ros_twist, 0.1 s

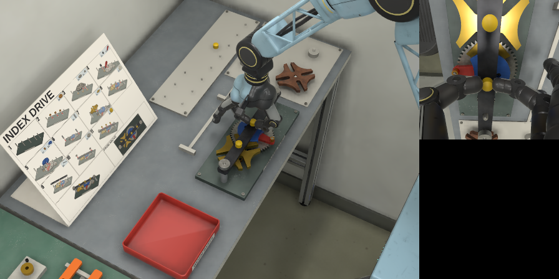R 624 -82 64, 1 0 -100, 100 2 1, 12, tips 0 -21 158, 30 94 177, 0 14 160, -30 95 177. Base. Camera 154 940 1371, 32 -54 -78, -86 -51 0

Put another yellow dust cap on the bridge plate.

twist: {linear: {x: 0.000, y: 0.000, z: -0.013}, angular: {x: 0.00, y: 0.00, z: 0.00}}
gripper: {position: 0.000}
thumb: {thumb_x: 0.000, thumb_y: 0.011, thumb_z: -0.010}
index: {index_x: 0.000, index_y: 0.000, index_z: 0.000}
middle: {middle_x: 0.000, middle_y: -0.015, middle_z: -0.010}
ring: {ring_x: 0.000, ring_y: 0.000, ring_z: 0.000}
cmd_vel: {linear: {x: 0.000, y: 0.000}, angular: {z: 0.00}}
